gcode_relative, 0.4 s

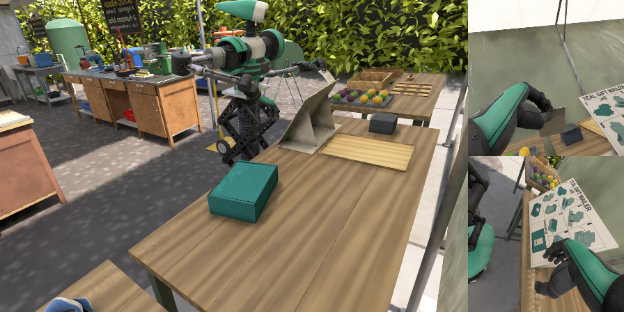R 330 -329 156, 1 0 -100, 50 87 0, 51, tips 15 14 124, 21 80 125, 4 80 125, -13 81 122, -27 83 109. L 352 298 268, 71 -55 -44, -53 -1 -85, 0, tips 16 -42 124, 23 -53 125, 6 -55 126, -10 -43 56, -22 -42 51. Base. Camera 1019 -1386 618, -58 67 -46, 78 62 -9

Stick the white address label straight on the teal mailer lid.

T1 G91 G1 X0.0 Y0.0 Z0.0 A0.0 B0.0 C0.0 S51.9
M100 (base) -4.0 -16.9 0.3
